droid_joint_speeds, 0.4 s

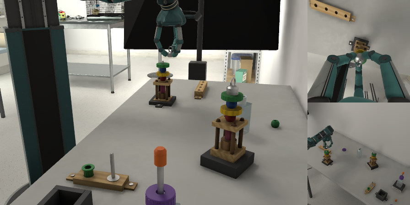R joints -40 33 67 40 -92 102, 406 366 183, 1 0 -100, 53 -85 0, 19, tips 0 -15 152, 16 9 152, -17 10 152. Torso joints 837. Base. Camera 1320 -218 372, -82 46 -33, 49 87 -1

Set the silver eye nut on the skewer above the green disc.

[-0.01, -0.03, 0.08, 0.00, -0.02, 0.03, 0.97, 0.000, 0.000, 0.000, 0.000, 0.000, 0.000, 0.000, 0.000, 0.000, 0.000, -0.031, 0.000, -0.043]
